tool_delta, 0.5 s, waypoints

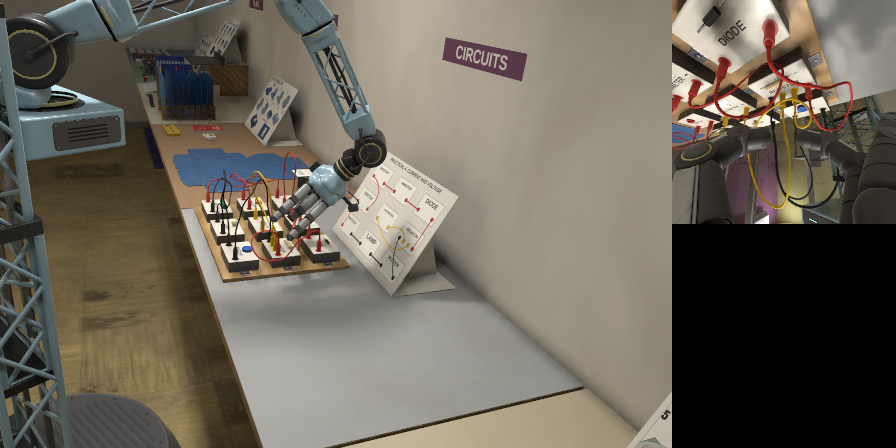R -68 566 1372, -66 75 10, -21 -5 -98, 30, tips 0 -28 158, 30 123 159, 0 26 160, -30 124 157. Base. Camera 712, 3 39 92, 100 -8 0

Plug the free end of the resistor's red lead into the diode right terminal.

R471500541501505505499t500500500i500502498m500500500r500500500 B500500500
